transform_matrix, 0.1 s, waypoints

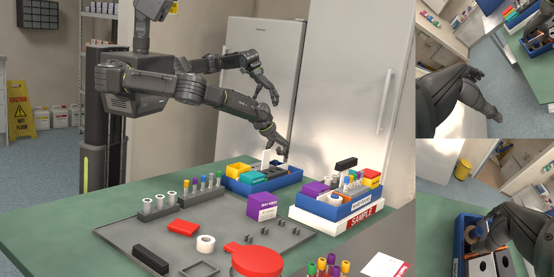R 612 115 68, 1 -1 -100, 80 59 0, 40, tips 13 3 104, 13 75 105, 5 37 62, -8 34 55, -18 33 48. L 457 360 229, 0 0 -100, -100 0 0, 81, tips 13 10 103, 18 -89 104, 3 -90 105, -11 -90 102, -24 -88 86. Base. Camera 1030 -1410 552, -41 87 -27, 89 44 9
right matrix: -0.594 0.805 0.006 0.612 0.805 0.594 -0.007 0.115 -0.009 0.001 -1.000 0.068; gripper: 0.040; thumb: 0.013 0.003 0.104; index: 0.013 0.075 0.105; middle: 0.005 0.037 0.062; ring: -0.008 0.034 0.055; little: -0.018 0.033 0.048
left matrix: 0.000 -1.000 -0.003 0.457 -1.000 0.000 -0.002 0.360 0.002 0.003 -1.000 0.229; gripper: 0.081; thumb: 0.013 0.010 0.103; index: 0.018 -0.089 0.104; middle: 0.003 -0.090 0.105; ring: -0.011 -0.090 0.102; little: -0.024 -0.088 0.086
base: 0.000 0.000 0.000

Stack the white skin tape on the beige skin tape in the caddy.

right matrix: -0.596 0.803 -0.003 0.612 0.803 0.596 0.000 0.089 0.002 -0.003 -1.000 0.148; gripper: 0.041; index: 0.013 0.076 0.105; middle: 0.006 0.037 0.062; little: -0.018 0.033 0.049
left matrix: 0.000 -1.000 -0.001 0.456 -1.000 0.000 -0.001 0.359 0.001 0.001 -1.000 0.229
